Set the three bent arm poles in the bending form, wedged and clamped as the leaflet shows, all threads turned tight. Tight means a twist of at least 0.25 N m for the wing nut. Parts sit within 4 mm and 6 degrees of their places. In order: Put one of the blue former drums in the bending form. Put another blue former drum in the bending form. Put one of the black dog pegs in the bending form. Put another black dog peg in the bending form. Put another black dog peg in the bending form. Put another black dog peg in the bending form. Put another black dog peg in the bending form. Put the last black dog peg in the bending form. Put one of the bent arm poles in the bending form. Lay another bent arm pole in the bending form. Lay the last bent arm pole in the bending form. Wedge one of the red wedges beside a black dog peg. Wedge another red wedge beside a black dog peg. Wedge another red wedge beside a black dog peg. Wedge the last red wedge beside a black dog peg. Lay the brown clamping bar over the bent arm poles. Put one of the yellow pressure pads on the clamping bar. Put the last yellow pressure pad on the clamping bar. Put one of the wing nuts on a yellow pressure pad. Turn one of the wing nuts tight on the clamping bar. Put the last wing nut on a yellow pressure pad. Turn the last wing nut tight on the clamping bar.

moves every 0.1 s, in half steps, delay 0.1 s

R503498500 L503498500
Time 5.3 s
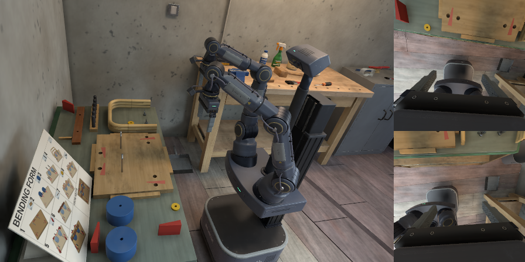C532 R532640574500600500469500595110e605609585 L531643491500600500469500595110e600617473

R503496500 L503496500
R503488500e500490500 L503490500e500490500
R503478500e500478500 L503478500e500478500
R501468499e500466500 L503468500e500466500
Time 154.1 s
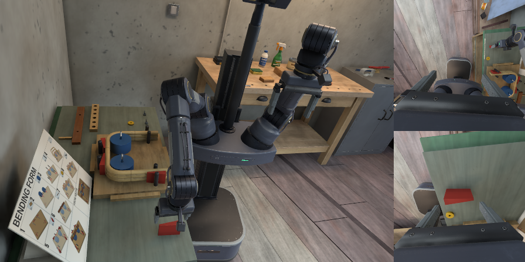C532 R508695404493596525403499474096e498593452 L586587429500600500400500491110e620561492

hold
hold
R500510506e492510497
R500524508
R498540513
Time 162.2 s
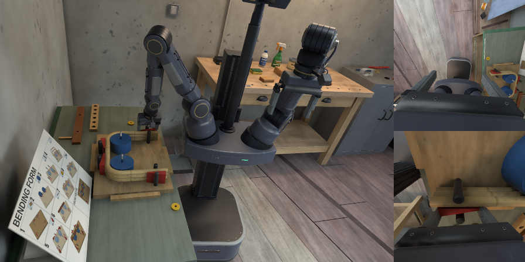C532 R465700544490596525406500465079e474569509 L586587429500600500400500491110e620561492

hold
hold
R504498501
hold
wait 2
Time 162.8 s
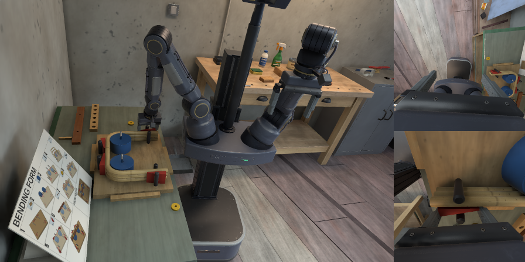C532 R465700544490596525406500465079e474569508 L586587429500600500400500491110e619561492

R501498501500500500510
R501498501500500500509
hold
hold
hold
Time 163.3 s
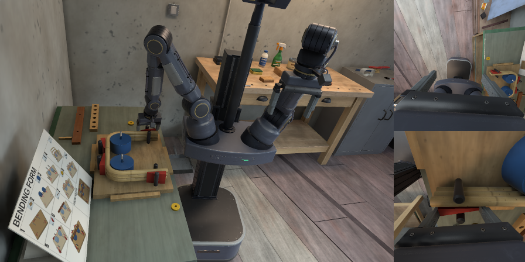C532 R465700544490596525406500465088e475568508 L586587429500600500400500491110e619561492

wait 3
R503482503
R501460501
R500432500
R499414499499500501470
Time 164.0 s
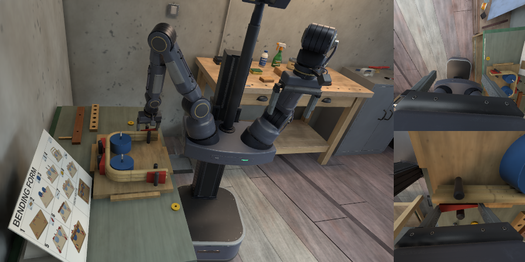C532 R465696544490596525407500465088e480564511 L586587429500600500400500491110e619561492

R482400498e651448607
R458396497499502499500e625474594
R425418489494502497500e548494543
R397458477492502497500
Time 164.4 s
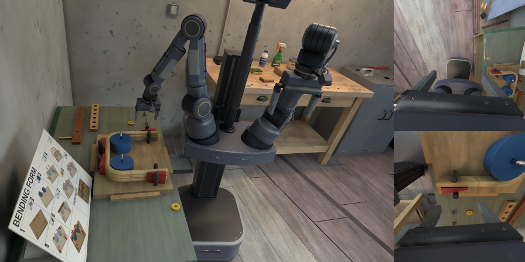C532 R461677544490596524406499465083e509554529 L586587429500600500400500491110e620561492

R377498474490502496500
R374522477492502497500
R371534486492502500500e369558379
R371538494490502498500e374574411
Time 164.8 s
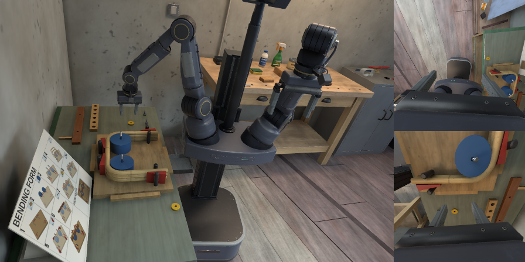C532 R438674539493598518406500467058e493558517 L586587429500600500400500491110e620561492

R373544510489504497500
R375542518490504498500
R381542532490502498500
R383540544490502498500
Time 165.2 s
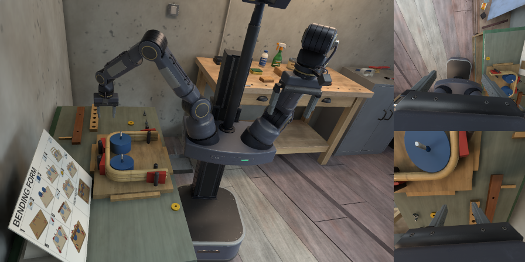C532 R411682539496599512405500469058e468575504 L586587429500600500400500491110e620561492

R386540555490504498500
R389538561490504498500
R399538559490504498500
R412536555492504500500
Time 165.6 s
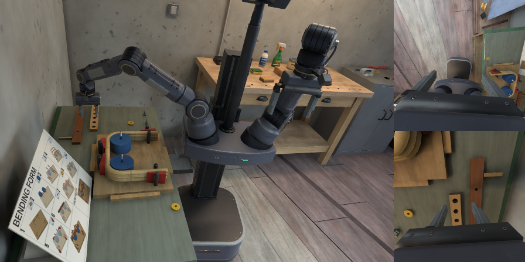C532 R387690549498600505405500470058e449596512 L586587429500600500400500491110e620561492

R426538547493502498500
R451544533494502500500
R476548521
R493538510
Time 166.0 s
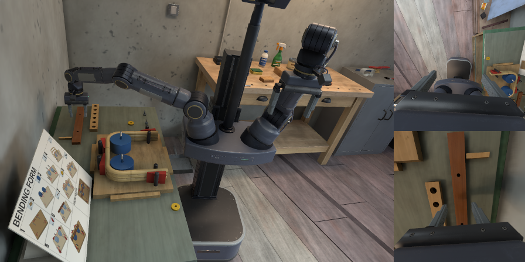C532 R371699558500600500404500471058e440619527 L586587429500600500400500491110e620561492

R500524506
hold
hold
hold
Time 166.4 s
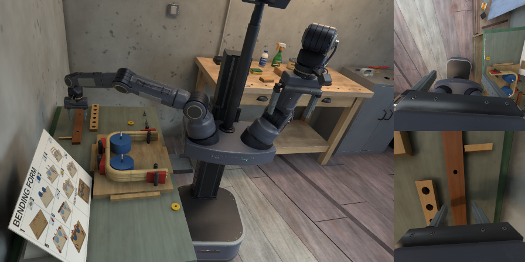C532 R370705559499600500404499472058e439623529 L586587429500600500400500491110e620561492

hold
R504514504500502500500
R504528507
R504536507
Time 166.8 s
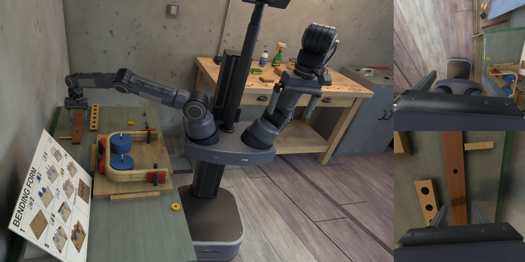C532 R371707559500600500404500472058e439624529 L586587429500600500400500491110e620561492

R503532503500500500460
R503520500500500500460
R501508501500500500460
R501500501
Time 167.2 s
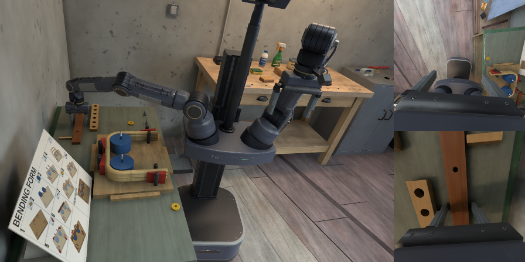C532 R371713560500600500404500473058e439628530 L586587429500600500400500491110e620561492

hold
R503498500501500501460
R501498501501500501490
R501498501500500500490
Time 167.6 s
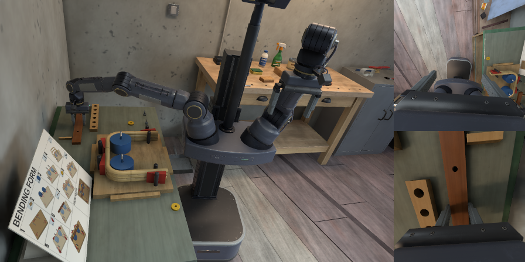C532 R371713560499600500404499473039e439628530 L586587429500600500400500491110e620561492

R501498501500500500490
hold
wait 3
R503480500
R506458497
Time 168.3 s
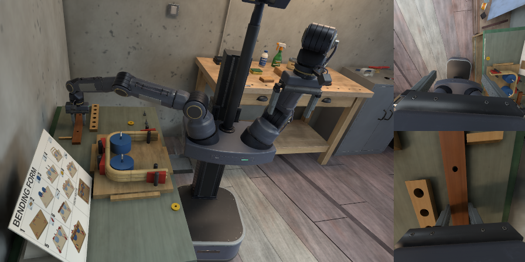C532 R371713560500600500404500473039e439628530 L586587429500600500400500491110e620561492

R517424486
R534404472e518404449
R560408447
R583432428
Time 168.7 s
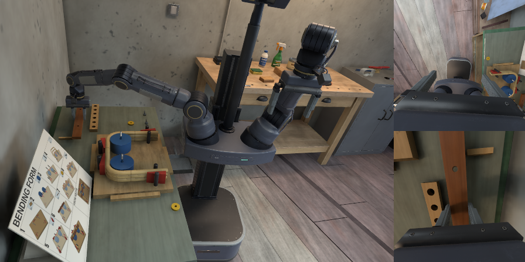C532 R374700557499600500404499472039e441615524 L586587429500600500400500491110e620561492

R597452414
R599462412
R599464412499502499500
R600464411
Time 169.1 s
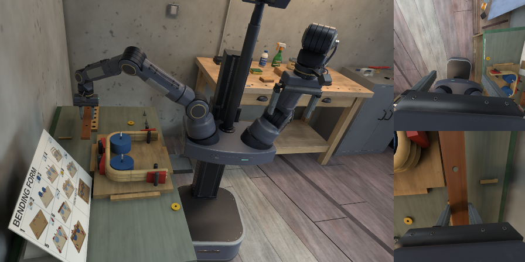C532 R392689540499600501404499473039e453590509 L586587429500600500400500491110e620561492

R600464411
R599466412500500497500
R599466412
R599466412
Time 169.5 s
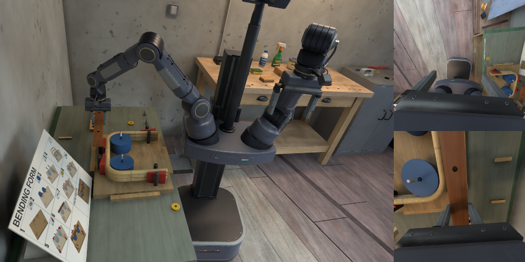C532 R412682521499600500404499473039e470573503 L586587429500600500400500491110e620561492

R599464415
R596466415
R589472422
R579482432
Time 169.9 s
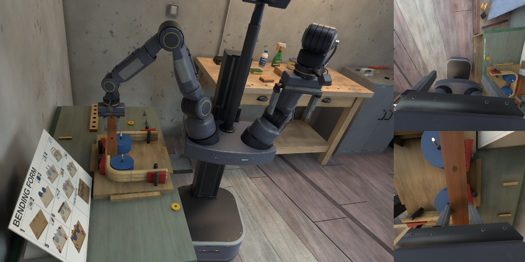C532 R432675502499600500404499473039e487561510 L586587429500600500400500491110e620561492

R551506455
R527528476500502500500
R510532493
R503524500
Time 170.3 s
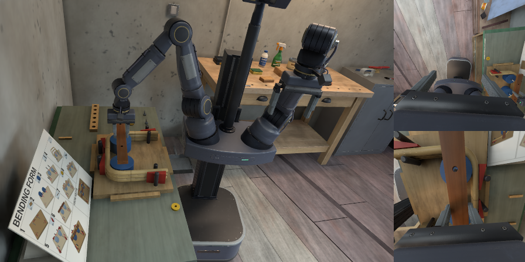C532 R444676492499600500404500474039e491559513 L586587429500600500400500491110e620561492

R501510504
hold
hold
R501498501
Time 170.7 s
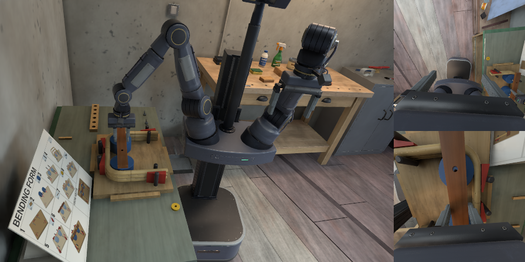C532 R444680492499600500403499474039e489560511 L586587429500600500400500491110e620561492

hold
R501504504
R501510507
R501520504
R501526501
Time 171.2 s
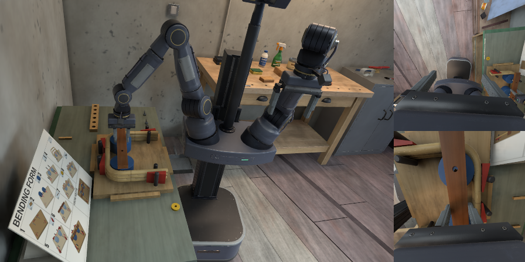C532 R444681492499600500403499474039e489560510 L586587429500600500400500491110e620561492

R501534501
R503540503
R503536503
R501528501
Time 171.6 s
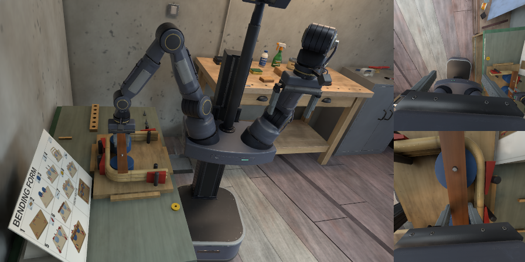C532 R444688492499600500403500474040e484563503 L586587429500600500400500491110e620561492

R501524501
R501516501500500500500
hold
hold
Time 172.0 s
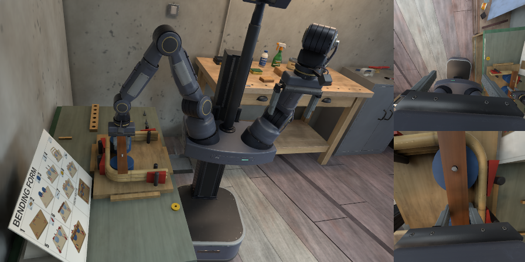C532 R444691492499600500403499474040e483565501 L586587429500600500400500491110e620561492

R501496501
R501482501
R501460501
R503442500
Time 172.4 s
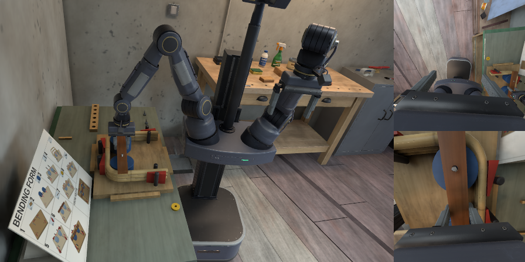C532 R444690492499600500403499474040e483564502 L586587429500600500400500491110e620561492

R503446500
R501460499499500499500
R500478500
R501490501
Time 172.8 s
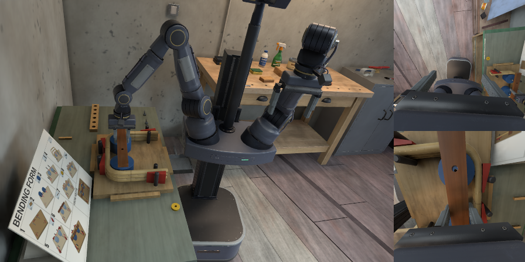C532 R444681491499600500403499474040e489560510 L586587429500600500400500491110e620561492

hold
hold
R503506503
R501514504501498501500
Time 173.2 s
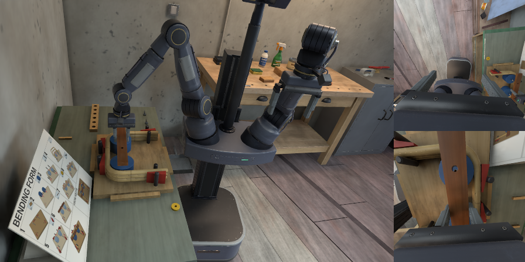C532 R444680491500600500403500474040e489560511 L586587429500600500400500491110e620561492

R501520504
R501520504500500503500
R501520504
R501524504
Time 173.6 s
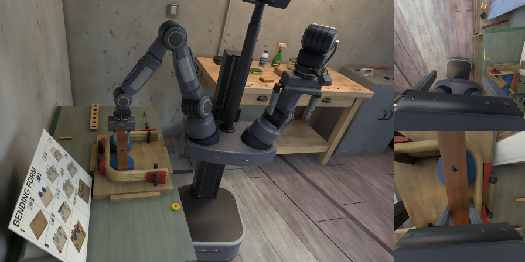C532 R444684492498600500404499473040e487561507 L586587429500600500400500491110e620561492

R503536503
R503546503e472526457
R501544501
R500534503
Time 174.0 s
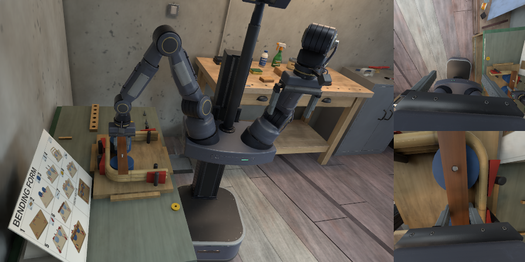C532 R444693492498600500404499474040e483565501 L586587429500600500400500491110e620561492

R501520504
hold
hold
hold
R503510503501500501512
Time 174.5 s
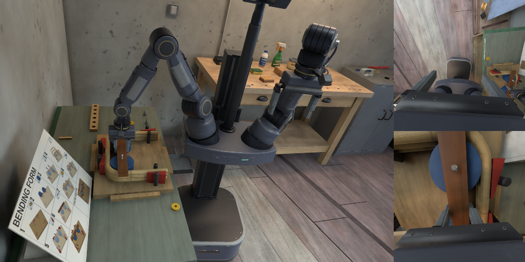C532 R444695492498600500404499473040e480567498 L586587429500600500400500491110e620561492

hold
hold
hold
hold
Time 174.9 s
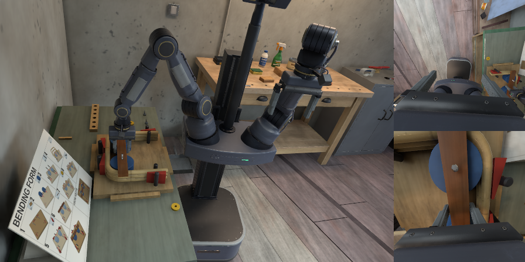C532 R444697492498600501404499473052e480567498 L586587429500600500400500491110e620561492

hold
hold
hold
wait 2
R501482501
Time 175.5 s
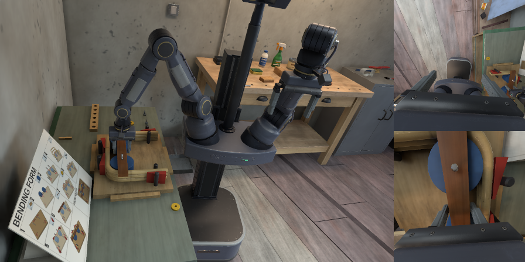C532 R444697492498600501404498473052e480568497 L586587429500600500400500491110e620561492

R503462500
R509432494
R520408486
R541404468499500499500
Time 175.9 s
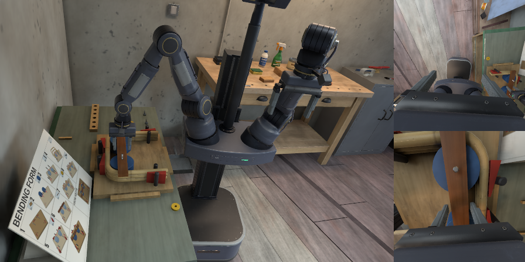C532 R444689491498600501404498473052e485563502 L586587429500600500400500491110e620561492

R564416451
R581444437
R591470428
R597488422
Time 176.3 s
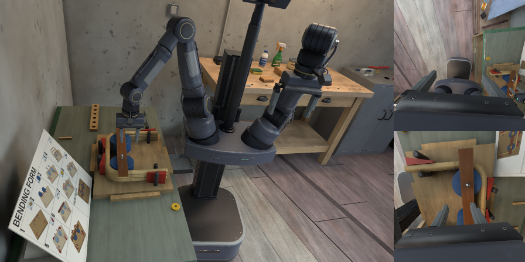C532 R456673482498600500404498473052e494557521 L586587429500600500400500491110e620561492

R599496421
R601496421
R599498424
R599498421
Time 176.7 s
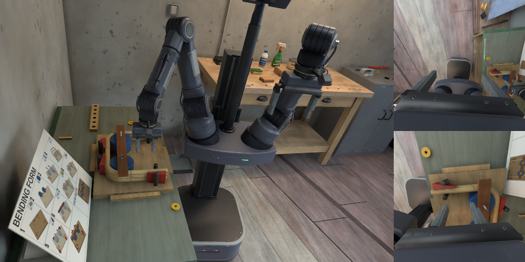C532 R476671465498600501404498473052e493558518 L586587429500600500400500491110e620561492

R599500421500500497500
R596506423
R593518426
R580540439499502499500
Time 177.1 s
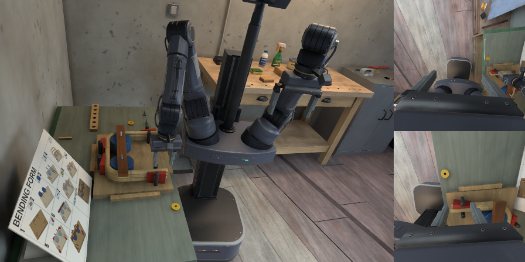C532 R496672448499600501404499473052e495559504 L586587429500600500400500491110e620561492

R567560449
R547578462
R530586476
R514592489
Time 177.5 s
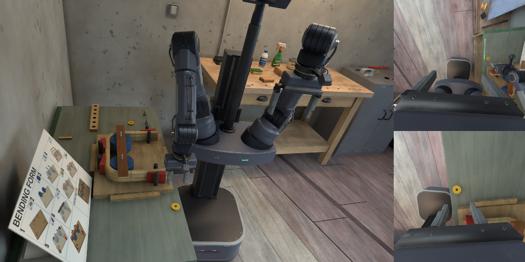C532 R510683436499600501403499474052e501564484 L586587429500600500400500491110e620561492

R504586499
R500572503
R500556503
R500536500
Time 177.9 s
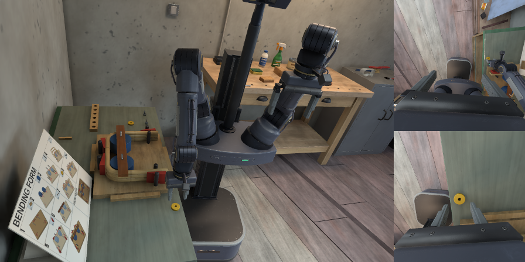C532 R512702435499600501403500474052e505573468 L586587429500600500400500491110e620561492

R501522501
R500510503
hold
hold
